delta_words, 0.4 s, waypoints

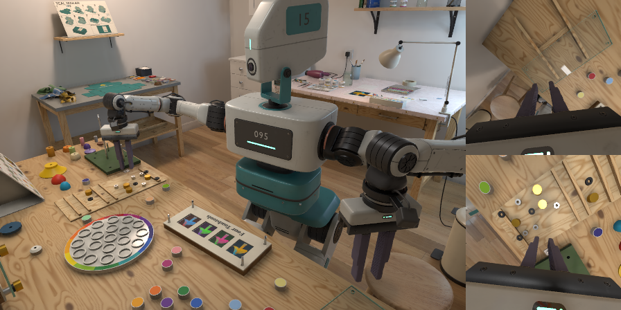R -432 566 1123, 0 100 0, -100 0 -4, 24. L 251 489 476, 0 100 0, -99 0 -13, 30. Base. Camera 617, -1 43 90, 100 3 0

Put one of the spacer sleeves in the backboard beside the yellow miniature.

R left 10 up 36 near 53 L right 0 B500500500
